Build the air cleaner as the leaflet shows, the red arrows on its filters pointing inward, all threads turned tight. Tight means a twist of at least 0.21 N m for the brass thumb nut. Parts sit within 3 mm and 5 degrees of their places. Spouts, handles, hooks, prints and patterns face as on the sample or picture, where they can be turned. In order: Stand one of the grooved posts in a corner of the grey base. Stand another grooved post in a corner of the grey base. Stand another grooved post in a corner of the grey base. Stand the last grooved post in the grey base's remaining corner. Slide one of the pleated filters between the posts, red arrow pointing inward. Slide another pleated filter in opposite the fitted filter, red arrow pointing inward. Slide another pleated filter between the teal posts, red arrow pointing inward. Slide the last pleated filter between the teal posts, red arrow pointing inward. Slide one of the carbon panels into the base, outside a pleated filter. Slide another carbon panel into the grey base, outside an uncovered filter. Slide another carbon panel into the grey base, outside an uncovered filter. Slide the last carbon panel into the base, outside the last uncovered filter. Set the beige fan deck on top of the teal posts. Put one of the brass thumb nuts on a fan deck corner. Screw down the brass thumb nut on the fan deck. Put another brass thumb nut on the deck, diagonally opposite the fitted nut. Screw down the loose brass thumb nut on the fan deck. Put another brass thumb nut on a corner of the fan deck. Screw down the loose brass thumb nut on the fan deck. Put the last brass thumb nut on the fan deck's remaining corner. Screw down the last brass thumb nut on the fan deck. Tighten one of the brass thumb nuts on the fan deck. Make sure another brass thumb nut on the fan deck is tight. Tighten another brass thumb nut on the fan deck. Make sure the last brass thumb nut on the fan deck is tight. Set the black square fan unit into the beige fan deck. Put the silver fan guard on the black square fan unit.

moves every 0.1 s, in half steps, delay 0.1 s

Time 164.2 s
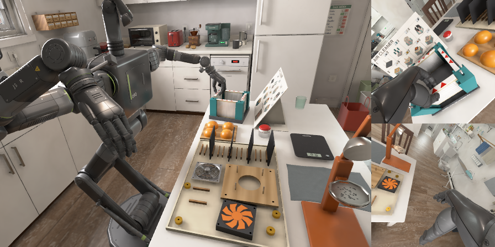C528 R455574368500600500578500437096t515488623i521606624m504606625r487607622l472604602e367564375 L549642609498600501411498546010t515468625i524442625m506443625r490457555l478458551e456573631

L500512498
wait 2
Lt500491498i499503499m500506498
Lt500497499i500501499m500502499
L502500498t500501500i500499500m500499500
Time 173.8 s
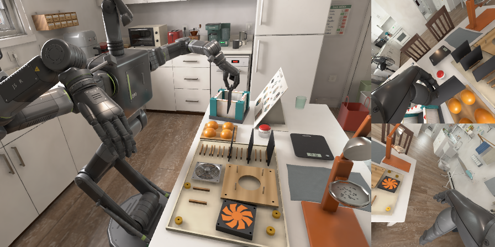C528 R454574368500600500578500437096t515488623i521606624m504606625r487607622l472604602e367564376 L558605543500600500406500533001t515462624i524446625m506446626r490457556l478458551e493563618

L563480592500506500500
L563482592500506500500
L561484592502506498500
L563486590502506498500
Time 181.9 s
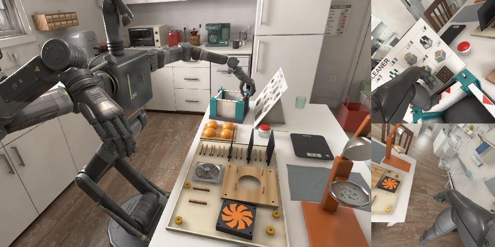C528 R454574368500600500578500437096t515488623i521606624m504606625r487607622l472604602e367564376 L590638589500600500413500549022t515473623i524436625m506437625r490460563l479461558e497571616

Lr500500502l500500501
L500486500t500501501
L500460500r500499501
L496430487t500498500r500499501
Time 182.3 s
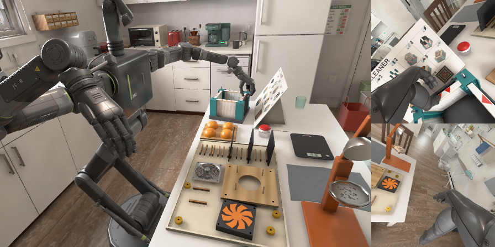C528 R455574368500600500578500437096t515488623i521606624m504606625r487607622l472604602e367564376 L590634589500600500413500549022t515474625i524436625m506437625r490460566l479461560e496570616

L489416468t500497500
L476430439500498500500t500497500
L465460413500496500500t500498500
L456486393500494500500
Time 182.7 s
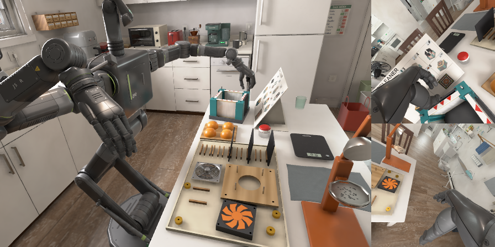C528 R454574368500600500578500437096t515488623i521606624m504606625r487607622l472604602e367564376 L584622576501600501412500547019t515471625i524436625m506437625r490460566l479461560e493568619

L455498388500492500500
L457504389500490502500
L457508389500490502500e523496486
L455508388498492502500e530490481
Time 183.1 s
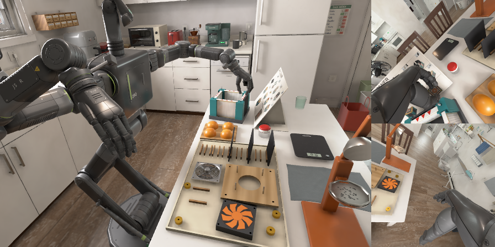C528 R454574368500600500578500437096t515488623i521606624m504606625r487607622l472604602e367564376 L576623556500600501409500542019t515471625i524436625m506437625r490460566l479461560e495568617

L455508388498492500500e537494472
L454510390500492502500
L455510388500490502500
L457508389500490502500
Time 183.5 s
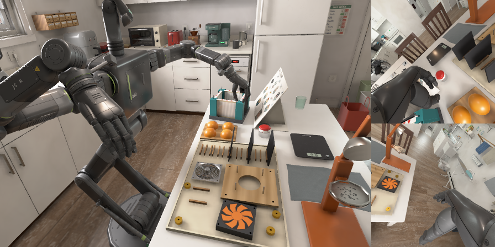C528 R454574368500600500578500437096t515488623i521606624m504606625r487607622l472604602e367564376 L566624534500600501407500537019t515471625i524436625m506437625r490460566l479461560e504567610

L456508391498492500500
L455508388498492500500e564498426
L454510390500492500500
L456510391500492502500
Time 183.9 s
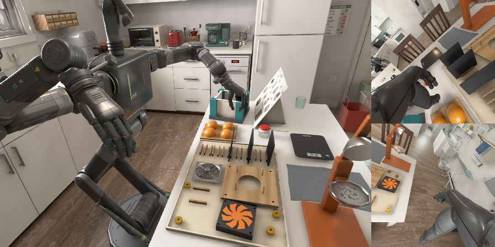C528 R455574368500600500578500437096t515488623i521606624m504606625r487607622l472604602e367564376 L557626511501600500405500531019t515471625i524436625m506437625r490460566l479461560e516567596

L456516391500492502500
L459524399500492500500
L463530410e537520403
L473536436e524518433
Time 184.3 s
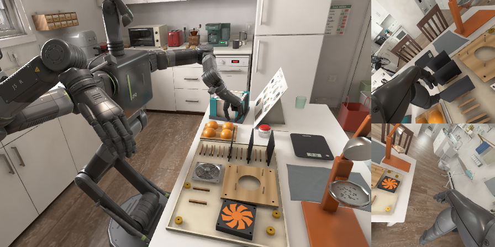C528 R455574367500600500578500437096t515488623i521606624m504606625r487607622l472604602e367564376 L549631490500600501404500526019t515471625i524436625m506437625r490460566l479461560e527571576

L485540469e511518461
L495534493
L502514502
L502502502
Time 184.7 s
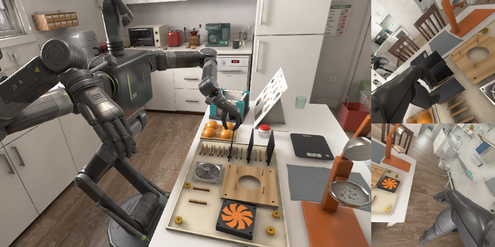C528 R455574368500600500578500437096t515488623i521606624m504606625r487607622l472604602e367564376 L547637486500600501404500526019t515471625i524436625m506437625r490460566l479461560e528574571

hold
hold
hold
hold
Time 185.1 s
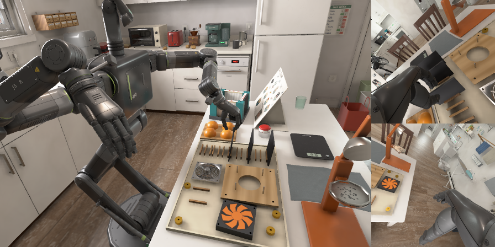C528 R455574367500600500578500437096t515488623i521606624m504606625r487607622l472604602e367564376 L547637486500600500404500527019t515471625i524436625m506437625r490460566l479461560e528574571

hold
hold
L501500504
L501500506
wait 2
